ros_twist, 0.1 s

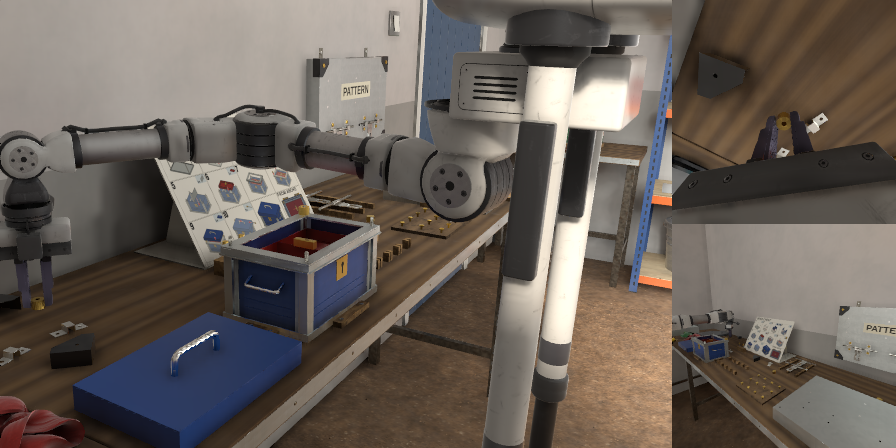R 815 290 45, 0 0 -100, -62 -78 0, 19. Base. Camera -33 864 445, 47 -84 -28, -87 -49 2

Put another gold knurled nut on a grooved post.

twist: {linear: {x: -0.114, y: -0.089, z: 0.103}, angular: {x: 0.00, y: -0.01, z: 0.74}}
gripper: {position: 0.000}
cmd_vel: {linear: {x: 0.000, y: 0.000}, angular: {z: 0.00}}
